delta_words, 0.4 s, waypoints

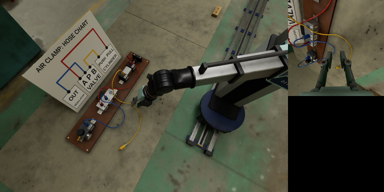R -8 688 226, -44 90 -8, 90 43 -11, 24. Base. Camera 793, 4 93 36, 100 -4 0

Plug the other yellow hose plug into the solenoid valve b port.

R left 15 down 13 near 79 tipnear 23 cw 19 tipright 1
